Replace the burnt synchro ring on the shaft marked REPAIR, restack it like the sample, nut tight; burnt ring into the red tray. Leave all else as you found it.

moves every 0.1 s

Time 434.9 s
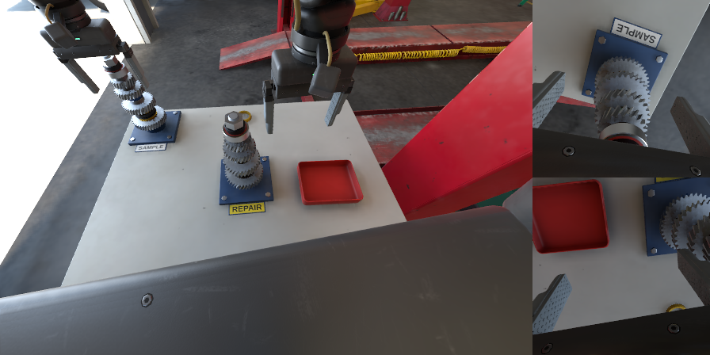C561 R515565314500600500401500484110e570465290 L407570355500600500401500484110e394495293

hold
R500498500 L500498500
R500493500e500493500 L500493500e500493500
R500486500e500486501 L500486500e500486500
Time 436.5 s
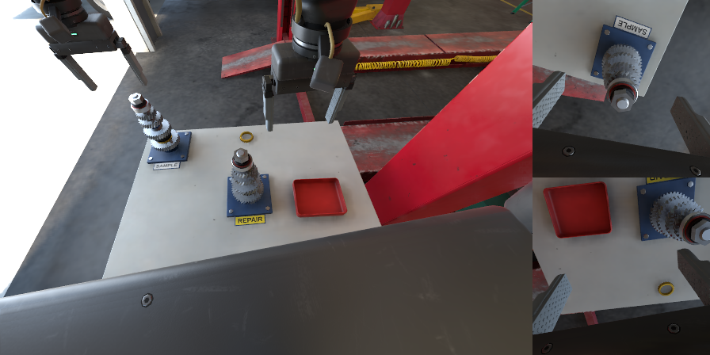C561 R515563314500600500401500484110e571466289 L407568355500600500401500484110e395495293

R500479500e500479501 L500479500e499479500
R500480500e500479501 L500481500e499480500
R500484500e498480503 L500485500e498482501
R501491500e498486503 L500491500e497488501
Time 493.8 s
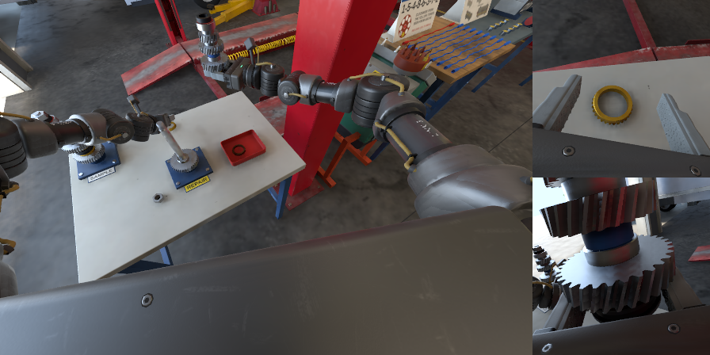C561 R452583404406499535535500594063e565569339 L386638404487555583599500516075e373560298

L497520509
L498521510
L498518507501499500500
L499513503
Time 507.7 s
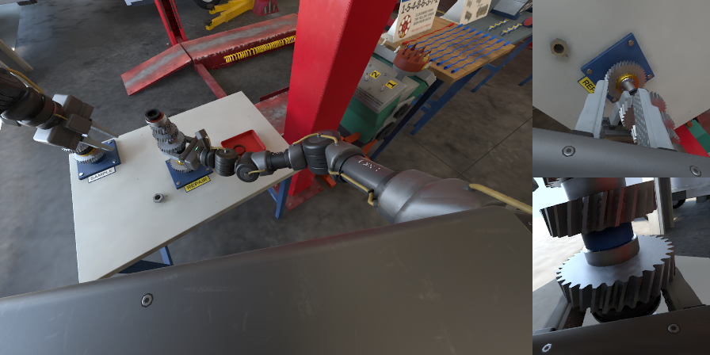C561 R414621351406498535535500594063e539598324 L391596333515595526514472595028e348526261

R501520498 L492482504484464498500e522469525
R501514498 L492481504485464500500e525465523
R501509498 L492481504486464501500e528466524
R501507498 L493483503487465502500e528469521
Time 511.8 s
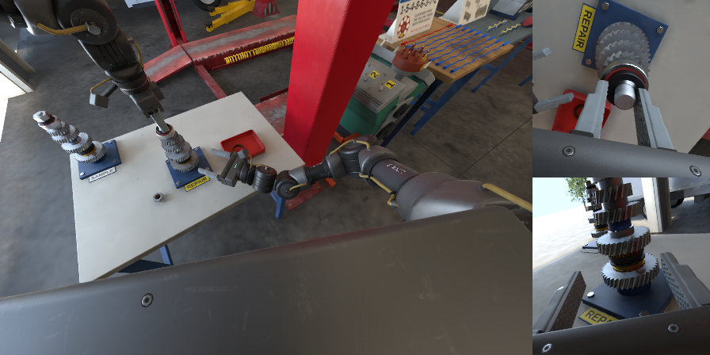C560 R445627341406497535535500594079e566604326 L420599351500600501436500577028e387512302

R496504505
R497504504
hold
R498502503
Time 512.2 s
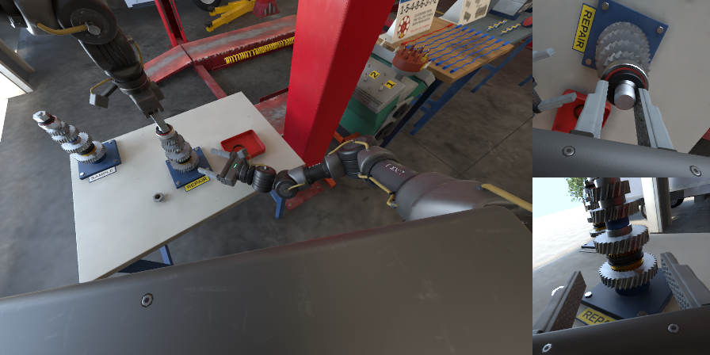C560 R445628342406497535535500594079e565604325 L420599351500600501436500577028e387512302

hold
hold
L497506501
L497497501
L498485500500500500500e502487495
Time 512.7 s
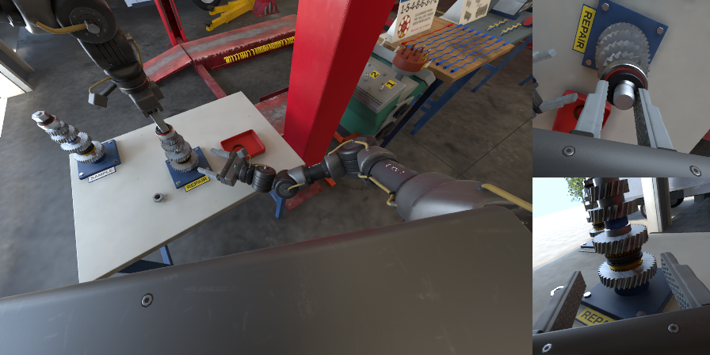C561 R445628341406497535535500594079e566604324 L420598350500600500437500577028e387512300

L499474498
L499474492501498500500
L495484486500496500532
L486494476500493500500
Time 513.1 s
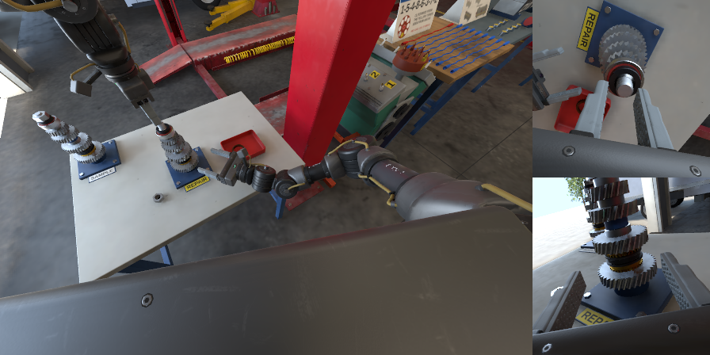C561 R445628341406497535535500594079e565604325 L419590348500600501435500576028e386506297

L478502467500489500500e471494474
L475510460500488500500e469495470
L476518456499488500500e467504472
L480528461499490500500e468516479
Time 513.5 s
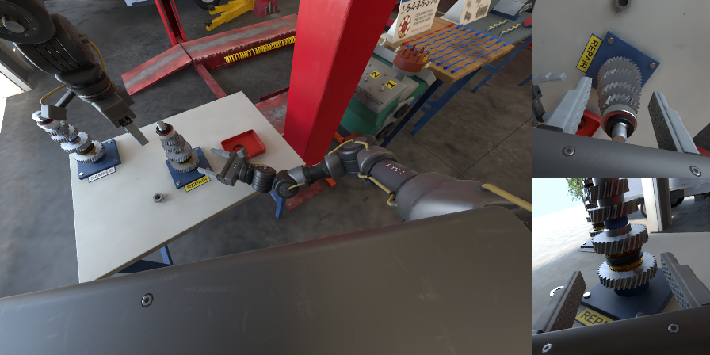C561 R445628341406498535535500594079e566604325 L410593332500600501423499564060e373505286

L482537468500491500500e470526485
L483543472500493500500e473532489
L484545475500494500500e478532492
L487547477500495500500e481532494
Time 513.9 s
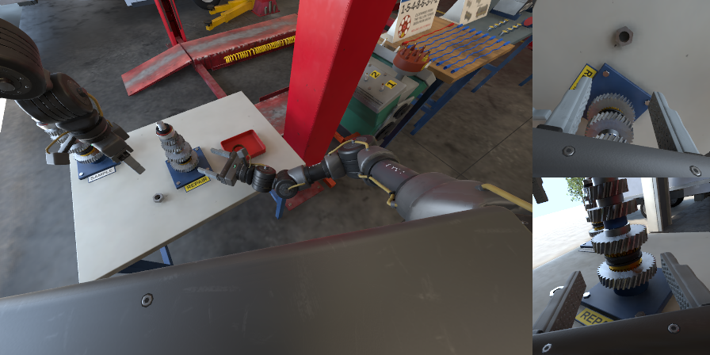C561 R445628341406498535535500594079e566604324 L402610320500600501417499555060e362517280

L489547479500495500500e486531497
L492548485e489534500
L495546492500498500500e492535503
L498538497e495533504
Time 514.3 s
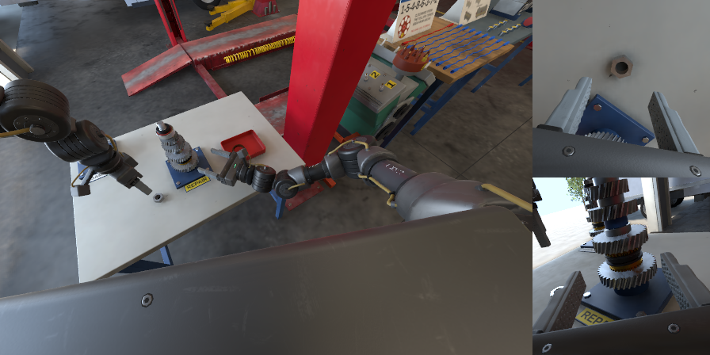C561 R445629341406498535535500594079e566604324 L399630313500600501414500551060e357531280

L500526499e497526503
L501513500e498516501
L500504500500500500500
hold
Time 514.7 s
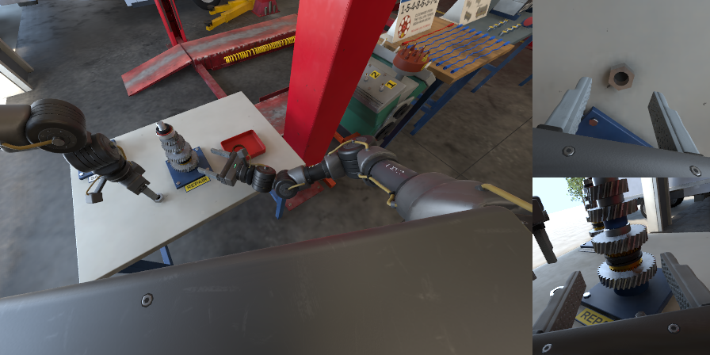C561 R445629341406498535535500594079e566604324 L398637313500600500414500551060e356539281

hold
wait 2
L500500501
L500501502
hold
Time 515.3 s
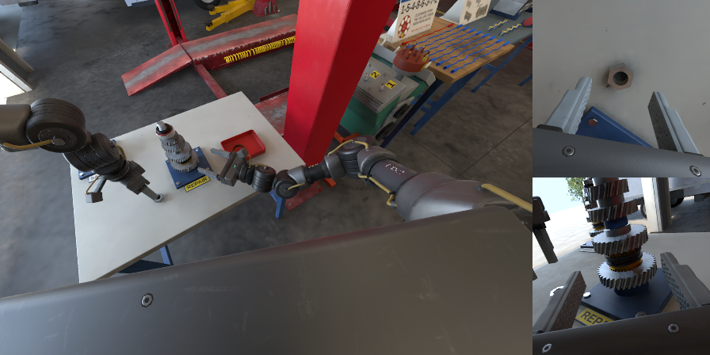C561 R445629341406498535535500594079e566604324 L398637314500600500414500551060e356539281

hold
hold
L500508501500500500490
L501516502
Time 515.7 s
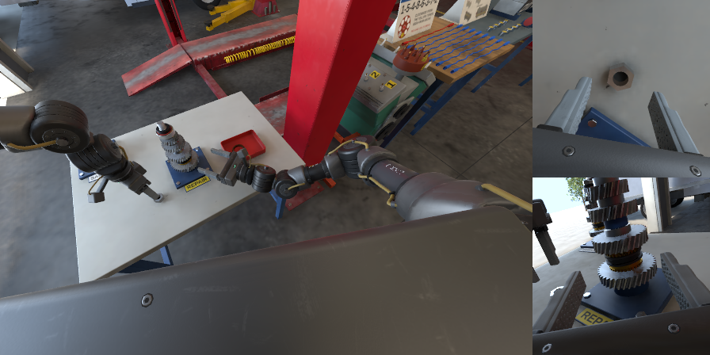C561 R445628341406497535535500594079e566604325 L398639314500600500414500551059e356539282

L501523503
L501525503
L501522502
L501517501
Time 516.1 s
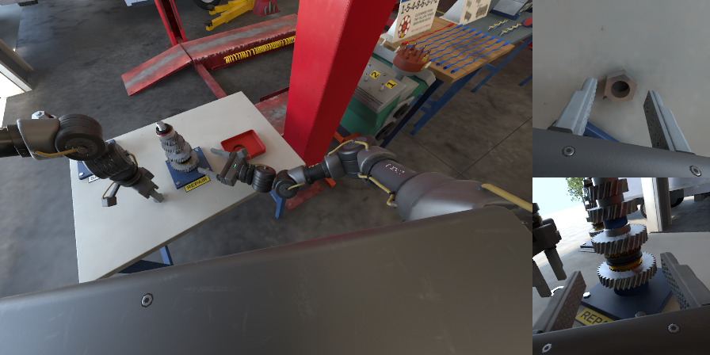C561 R445629341406498535535500594079e566604324 L399649315500600500414500551050e358546284

L501514500
L500512499
L500507500
L500503500
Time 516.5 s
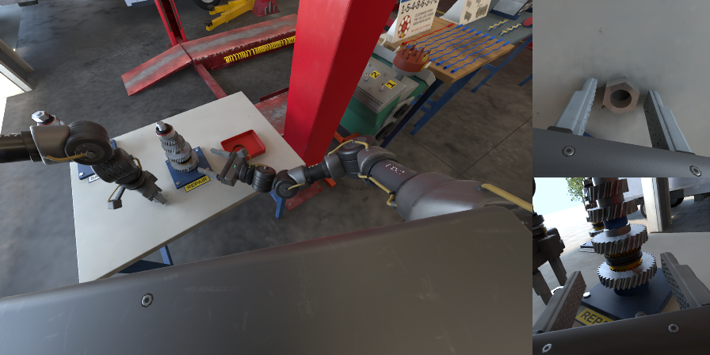C561 R445629341406498535535500594079e566604324 L399653315500600500414500551050e358549285

hold
L500500500500500500460
L500499500500500500460
L500499500500500500460
L500500500500500500460
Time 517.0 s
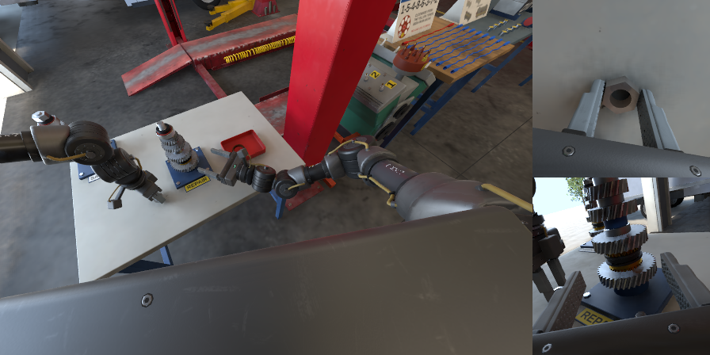C561 R445629341406498535535500594079e566604324 L399653315500600500414500551032e358549285

L500500500500500500468
hold
L500498500
Re500500500 L500491500e500491500
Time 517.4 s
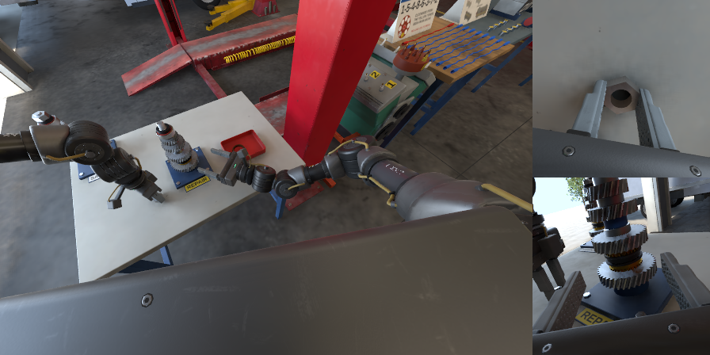C561 R445629341406498535535500594079e566604324 L399652315500600500414500551031e358549285

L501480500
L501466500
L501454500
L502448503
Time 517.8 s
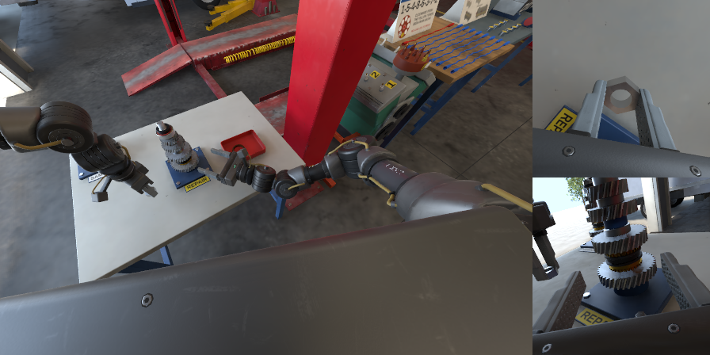C561 R445629341406497535535500594079e566604324 L399637315500600501414500551031e357541282

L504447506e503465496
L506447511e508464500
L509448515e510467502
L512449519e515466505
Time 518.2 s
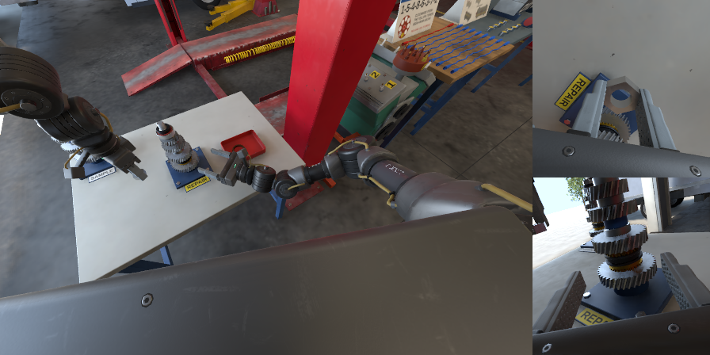C561 R445629341406497535535500594079e566604324 L402615320500600500414500551031e359527281

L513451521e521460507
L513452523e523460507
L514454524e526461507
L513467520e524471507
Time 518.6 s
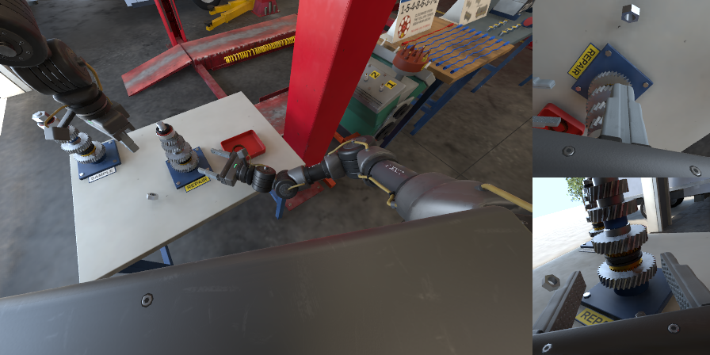C561 R445629341406497535535500594079e566604324 L408596330500600500414500551000e368511284

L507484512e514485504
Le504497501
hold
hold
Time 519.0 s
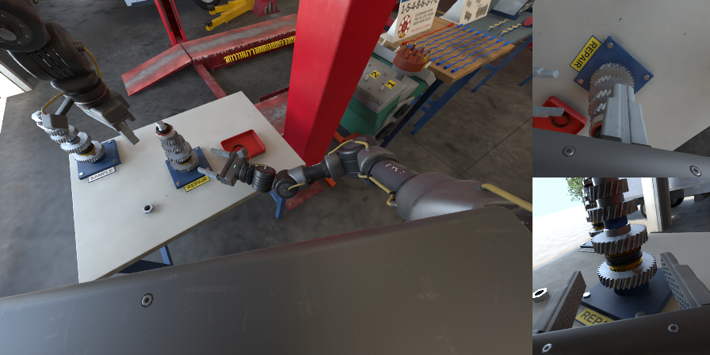C561 R445628341406498535535500594079e566604324 L409594331500600500414500551000e372506285

hold
hold
L497504494500499500540
L493509487500498500540
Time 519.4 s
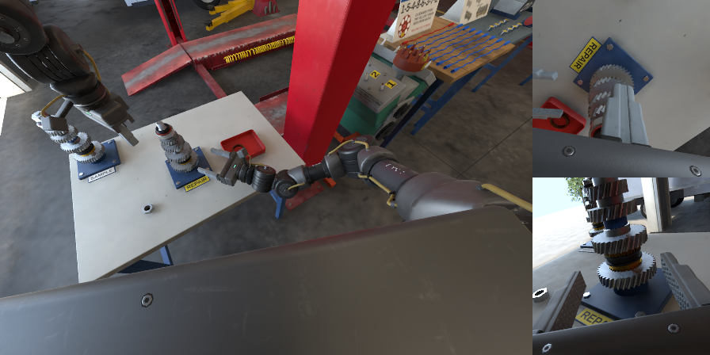C561 R445628341406497535535500594079e566604324 L408595330500600500413500550005e371507284

L487517477500496500540
L484522469500495500540
L482526464500495500534
L481527463500494500500
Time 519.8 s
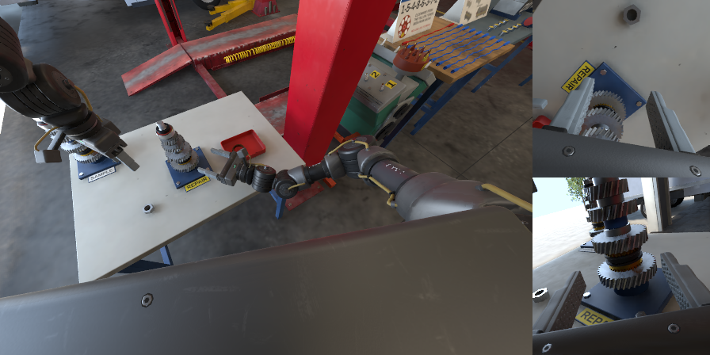C561 R445628341406498535535500594079e566604324 L401604317500600501410500544060e362513278

L481530464499494500500e476519477
L482533466499495500500
L486538472500496500500
L490542480500497500500
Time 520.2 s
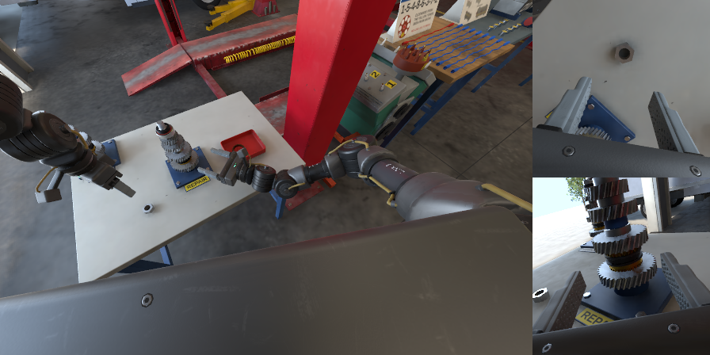C561 R445628341406498535535500594079e566604325 L394619305500600500407500538060e353522270

L494545489e490536501
L498544496
L500535499
L500523500e499519504
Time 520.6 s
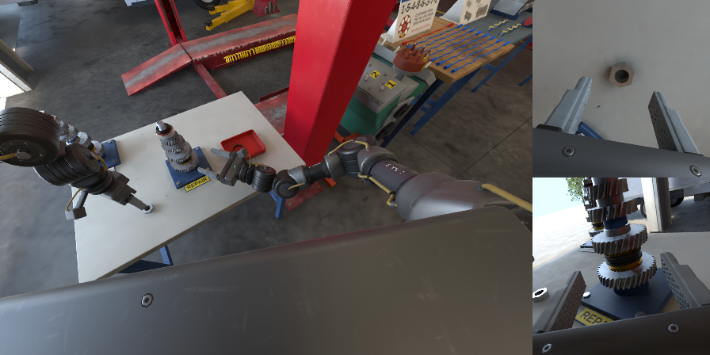C561 R445628341406498535535500594079e566604324 L393635302500600499407500537060e351535271

L501511500
hold
hold
hold
L500507502500499500490
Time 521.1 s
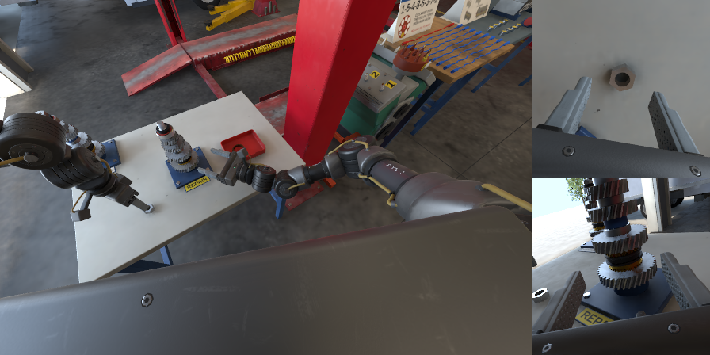C561 R445628341406498535535500594079e566604324 L393637303500600500407500537060e350538272

L500516503
L499523504e502519506
L499525505e500525503
Re501502501 L500522504e500520502
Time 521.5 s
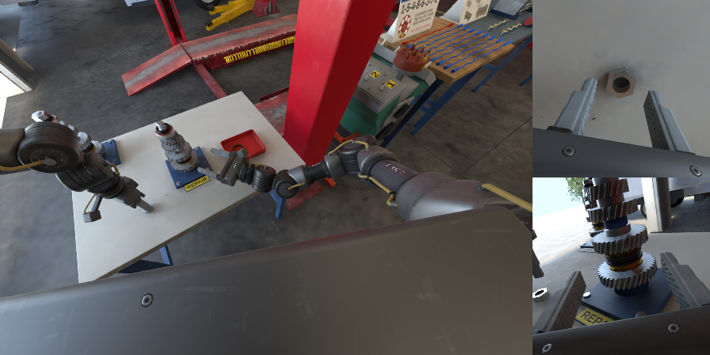C561 R445628341406498535535500594079e566604325 L393645304500600500407500536050e351545274

L500517501
L501513500
L500512499
L500507500
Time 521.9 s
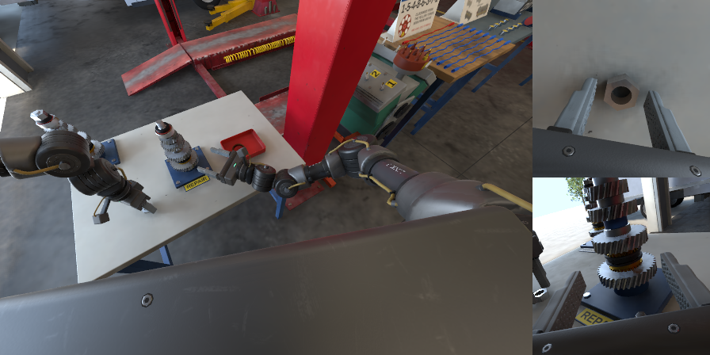C561 R445627341406498535535500594079e566603325 L393651305500600500407500536050e351549275

L500503500
hold
L500500500500499500460
L500499500500499500460
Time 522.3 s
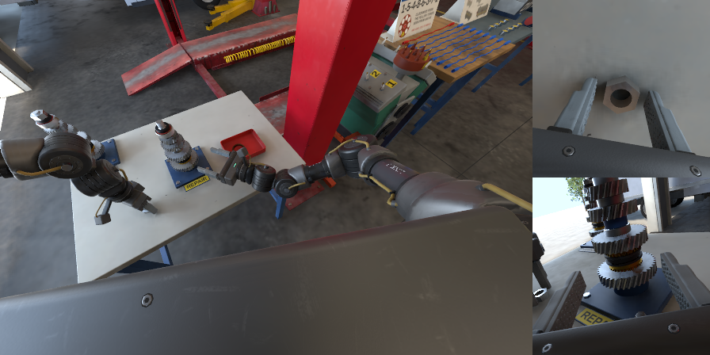C561 R445627341406498535535500594079e566603325 L393652305500600500407500536050e352550275

L500499500500500500460
L500500500500500500464
L500500500
hold
L500498500
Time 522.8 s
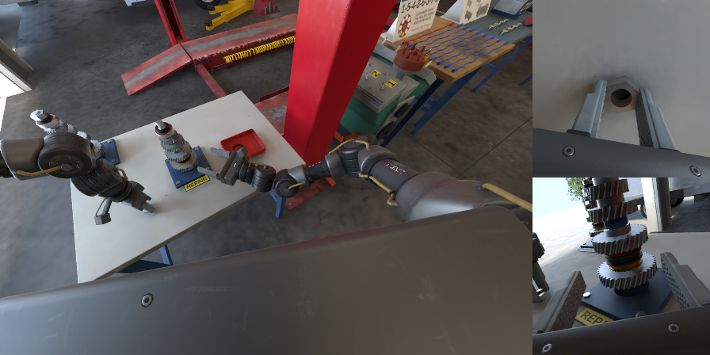C561 R445627341406498535535500594079e566603325 L393651305500600500407500535031e352549275

L500491500
L500481500
L501468500
L501457500
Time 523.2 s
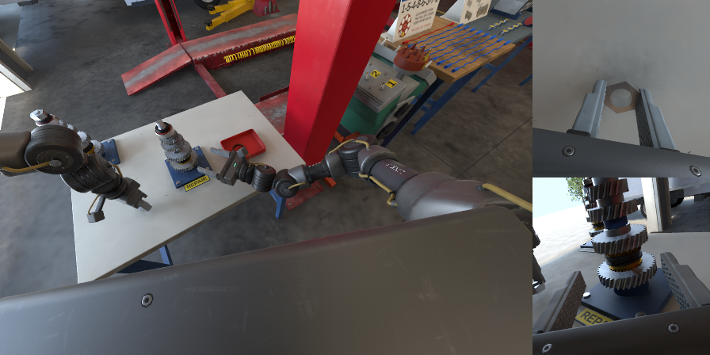C561 R445628341406498535535500594079e566603325 L393644305500600500406500535031e351545273

L503451503e498469494
L505450507500500500500e502467498
L508450515e508466505
L511453519e514462510
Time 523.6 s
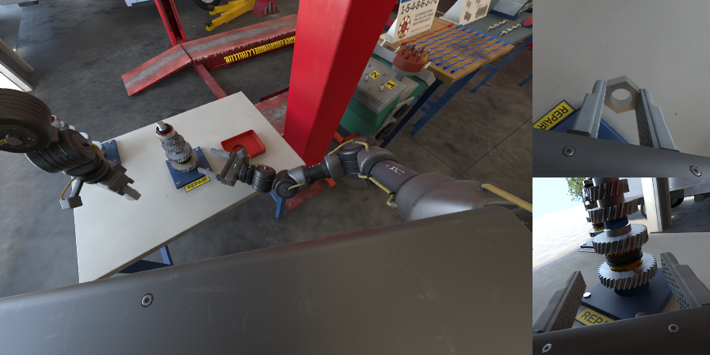C561 R445629341406498535535500594079e566604324 L395625308500600501406500535031e351534272

L514456525e519462515
L516458527e521465516
L517459529e525464516
L517460529e526465515
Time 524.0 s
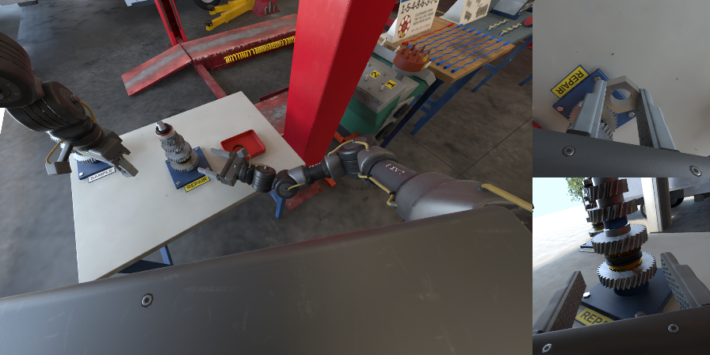C561 R445628341406498535535500594079e566604324 L401607318500600500406500535031e360518278

L517460530e527470515
L518463532e528474516
L521469536e535472519
L523477539e538478523
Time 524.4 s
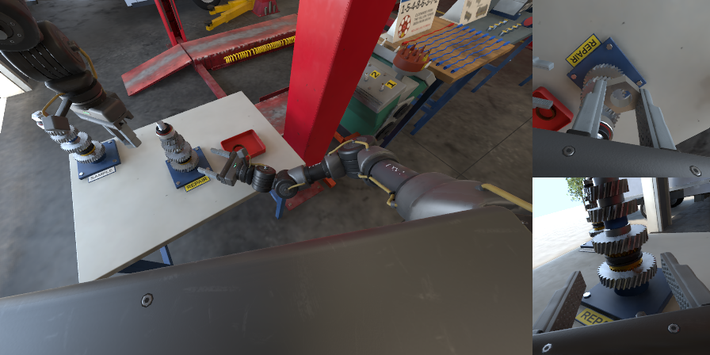C561 R445628341406498535535500594079e566604324 L409592332500600500406500535031e373506285

L524488541e538489527
L523497539
L518502532
L512503522
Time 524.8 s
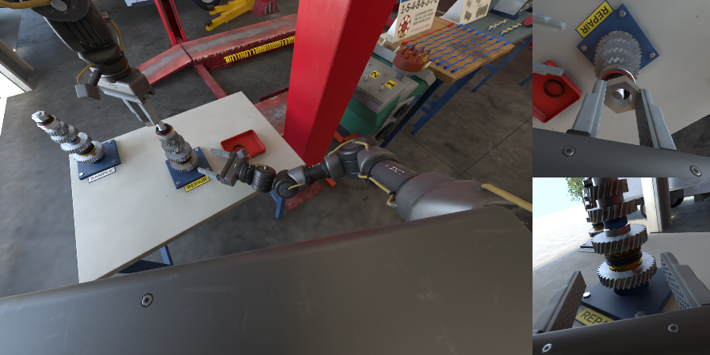C561 R445629341406498535535500594079e566604324 L418589347500600499406500535031e387504295

L505501510
hold
hold
L500500500
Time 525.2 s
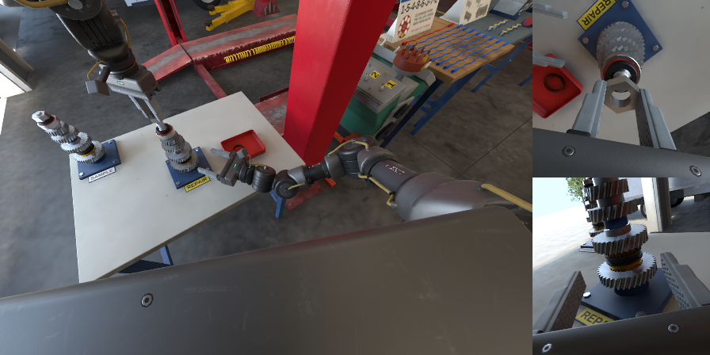C561 R445629341406498535535500594079e566604324 L420589350500600500407500535031e390504298

hold
L501502500
L500504500
L500506500
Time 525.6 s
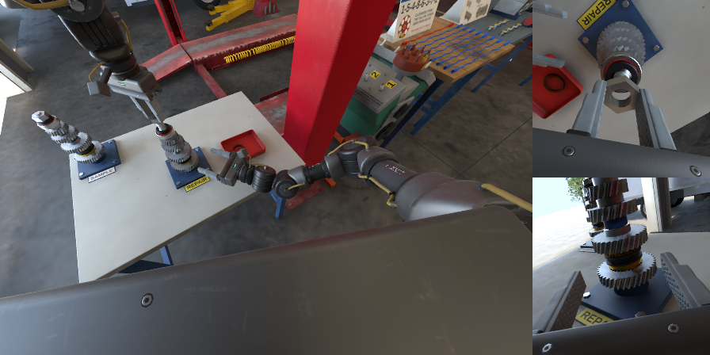C561 R445629341406498535535500594079e566604324 L420590350500600500407500535031e390505298

L500507500
L501508500
L500509500
L500509500
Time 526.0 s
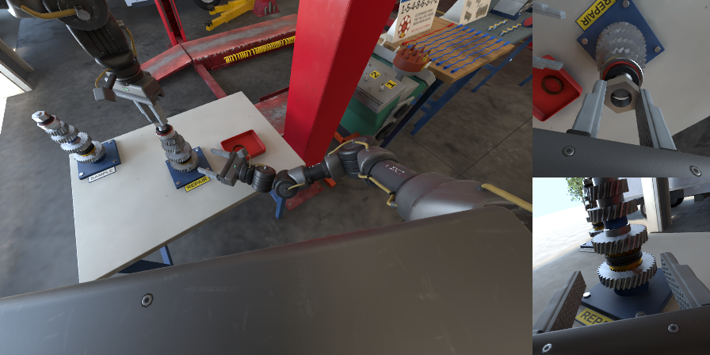C561 R445629341406498535535500594079e566604324 L420593350500600500406500535031e389507299

L500510501
L500508500
hold
hold
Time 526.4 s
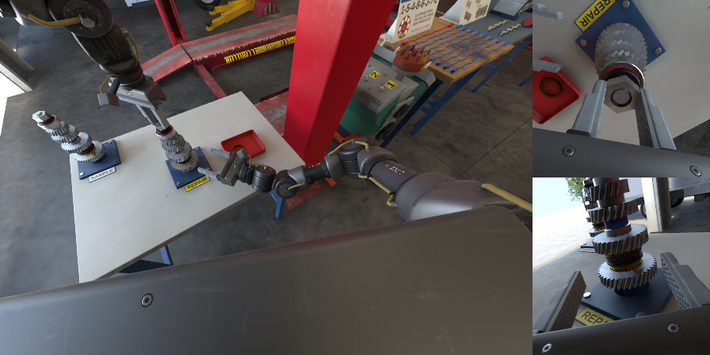C561 R445629341406498535535500594079e566604325 L420596350500600500407500535031e389509300

L500503501500523500500e503496499
L500503501500546500500
L500503501500558500500e503497500
L500503501500558500500
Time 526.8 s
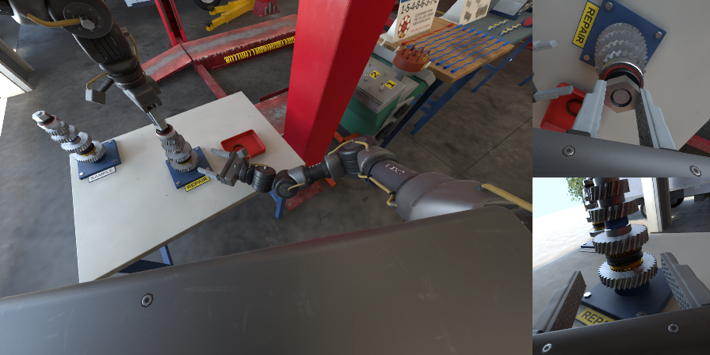C561 R445628341406497535535500594079e566604325 L420596350500600500436500577031e390507299

L500503501500559500500e500501500
L500503501500559500500
L500503501500559500500e499503501
L500503501500559500500
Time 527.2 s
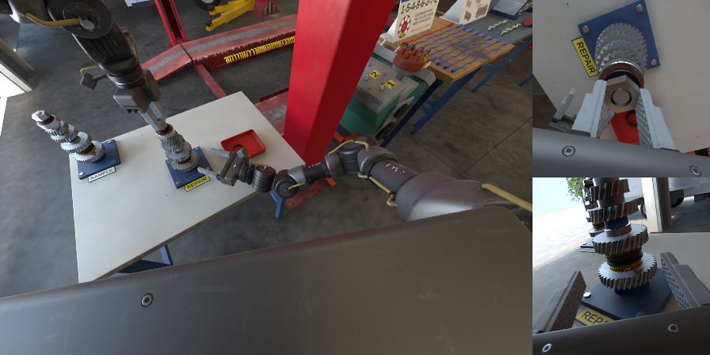C561 R445628341406497535535500594079e566604325 L420596350500600500513500599031e390506299

L500503501500559500500e500501501
L500503501500559500500e499502501
L500503501500559500500
L500503501500559500500e499503501
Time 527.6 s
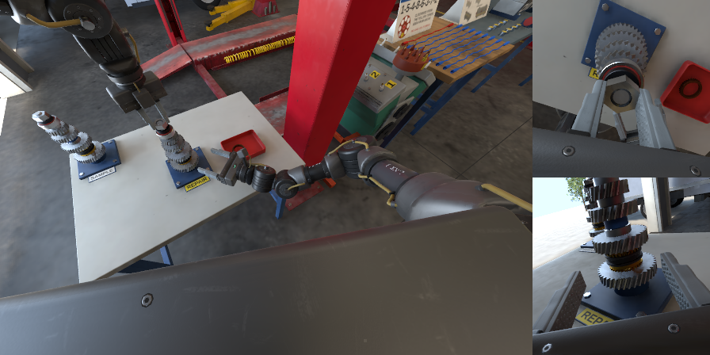C561 R445628341406497535535500594079e566604325 L420596350500600500582500557031e390506299

L500503501500559500500
L500503501500559500500e499503501
L500503501500558500500
L500503501500559500500e498503501
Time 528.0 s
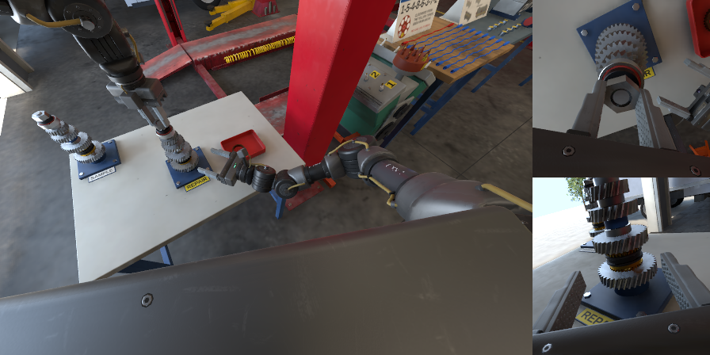C561 R445628341406497535535500594079e566604325 L420596350500600500598500479031e390506299

L500503501500559500500
L500503501500559500500e500502501
L500503501500559500500
L500503501500558500500e499503501
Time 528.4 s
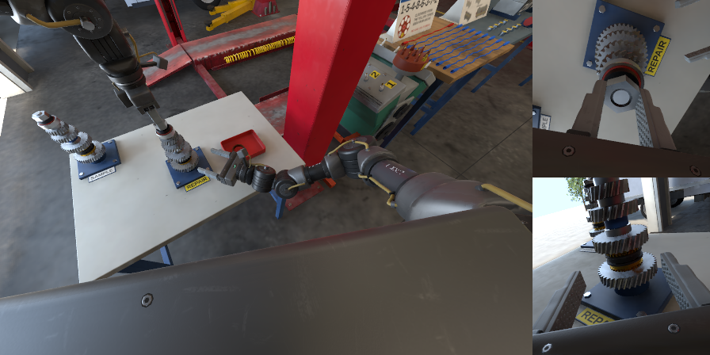C561 R445628341406497535535500594079e566604325 L420596350500600500550500413031e390506299

L500503501500559500500
L500503501500555500513e501500501
L500503501500536500500
L500503501500514500500
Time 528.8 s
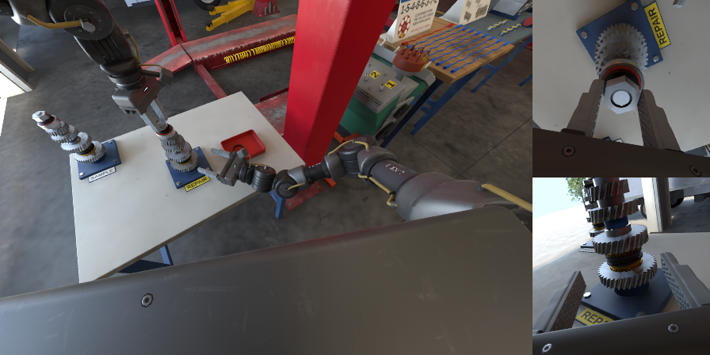C561 R445628341406497535535500594079e566604325 L420597350500600500482500402044e390506299

hold
L500499499500497500500
L500499499500478500500
L500499500500457500500
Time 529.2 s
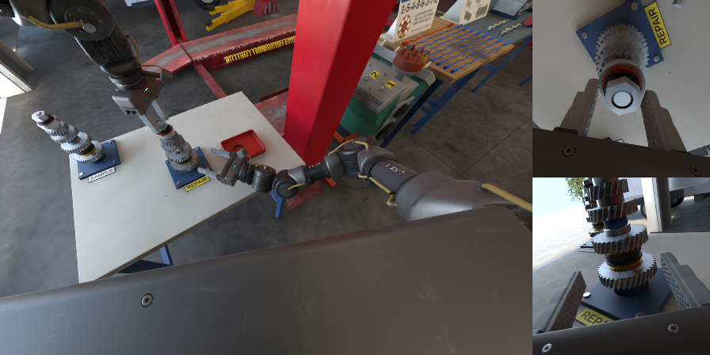C561 R445628341406497535535500594079e566604324 L420597350500600500491500400044e390506299

L500500500500446500500
L500500500500444500500
L500500500500444500500
L500500500500443500500e498505501
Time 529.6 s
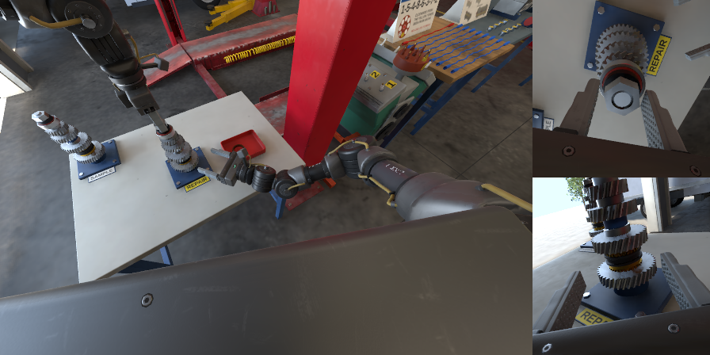C561 R445628341406498535535500594079e566604324 L420597350500600500564500423044e388511300

L500500500500443500500e501499500
L501499500500443500500
L501499499500444500500e501498500
L500500499500444500500
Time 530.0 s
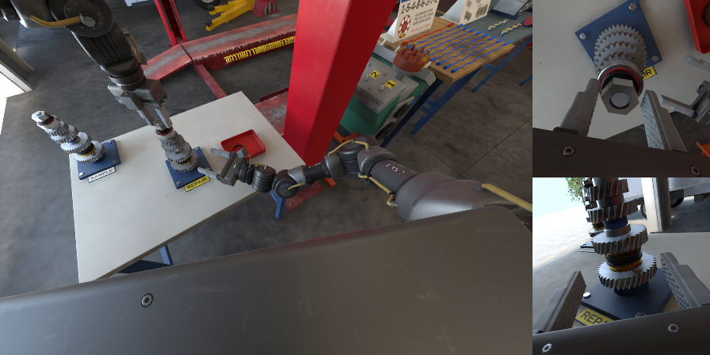C561 R445628341406498535535500594079e566604324 L420596350500600500600500493044e388511300

L500500500500443500500e502498500
L500500500500444500500e502498500
L500499500500444500500
L500499500500444500500e500500500
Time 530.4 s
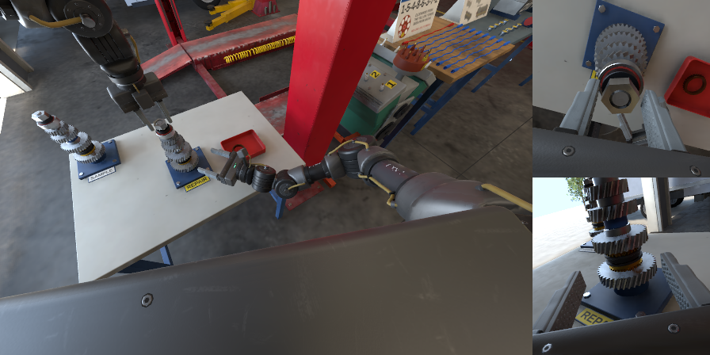C561 R445628341406498535535500594079e566604324 L420596350500600500574500567044e387511300

L500500500500444500500
L500500499500444500500e502497500
L500500500500444500500
L500499500500444500500e501500501
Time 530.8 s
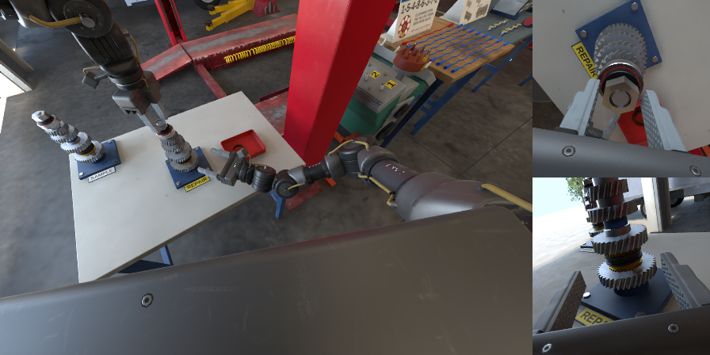C561 R445628341406498535535500594079e566604324 L420596350500600500503500600044e388511300

L500500500500444500500e501498500
L500500500500443500500
L501499500500444500500e501498499
L500500500500444500500e501499499
